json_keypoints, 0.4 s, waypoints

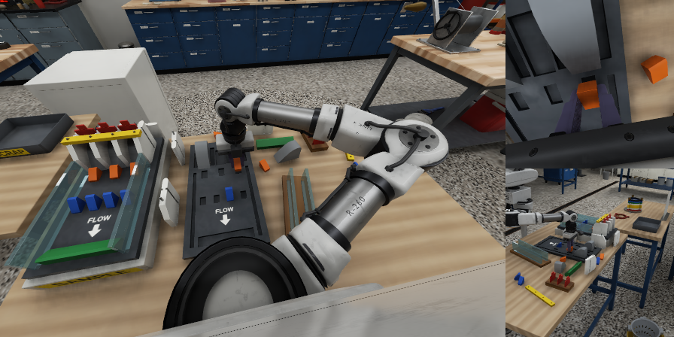R 633 -30 55, 1 1 -100, -1 -100 -1, 23. Base. Head -10 52. Camera 244 -14 508, 61 -11 -78, -18 -98 0
{"arm": {"points": [631.9, -30.5, 174.9, 633.0, -8.2, 55.1, 632.8, -51.1, 54.8]}, "base": [0.0, 0.0, 0.000], "head": [-0.182, 0.899]}

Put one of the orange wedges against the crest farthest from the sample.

{"arm": {"points": [631.8, -30.3, 171.1, 633.0, -19.4, 51.1, 632.9, -39.7, 51.0]}}
